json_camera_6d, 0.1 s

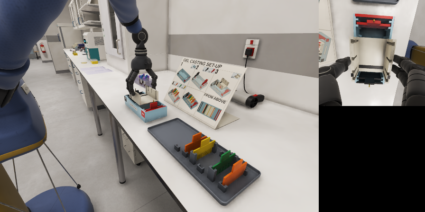R -89 -92 837, 1 91 42, -84 23 -48, 109, tips 0 -67 177, 15 64 178, -15 64 178. Base. Camera 397, -1 -91 -42
{"arm": {"position": [-0.089, -0.092, 0.837], "rotation": [0.537, 0.352, -0.767, -0.843, 0.233, -0.484], "gripper": 0.109, "thumb": [0.000, -0.067, 0.177], "index": [0.015, 0.064, 0.178], "middle": [-0.015, 0.064, 0.178]}, "base": [0.000, 0.000, 0.000]}

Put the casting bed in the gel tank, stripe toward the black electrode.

{"arm": {"position": [-0.089, -0.091, 0.838], "rotation": [0.537, 0.352, -0.767, -0.843, 0.233, -0.484], "gripper": 0.094, "thumb": [0.000, -0.052, 0.178], "index": [0.015, 0.053, 0.179], "middle": [-0.015, 0.052, 0.179]}, "base": [0.000, 0.000, 0.000]}
